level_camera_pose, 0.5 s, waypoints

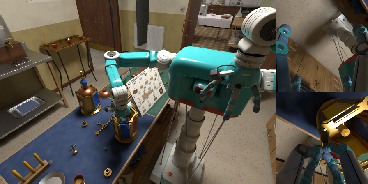R -83 630 563, 3 100 8, 66 -8 74, 2, tips 0 -6 121, 9 0 122, 0 9 122, -7 0 123. L 274 286 334, 0 100 0, -87 0 49, 126, tips 0 73 123, 73 0 123, 0 -73 123, -73 0 123. Base. Camera 1645, 0 60 80, 100 1 0
R479657391503600508566492574002t500500500i500500500m500500500r500500500 L569572333500600500413500549126t500500500i500500500m500500500r500500500 B500500500

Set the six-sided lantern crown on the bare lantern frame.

R479658391503600509566491574000t499525480i463502463m498461461r540501448
